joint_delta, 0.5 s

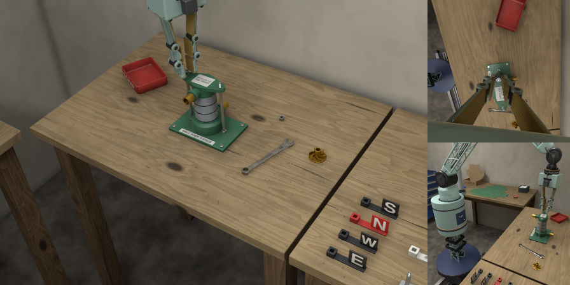R joints -4 39 92 0 49 111, 860 61 186, 0 0 -100, 96 -29 0, 22. Torso joints 145. Camera -50 -753 997, 58 48 -66, 58 -81 -8

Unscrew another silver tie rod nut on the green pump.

R500500500499500721500
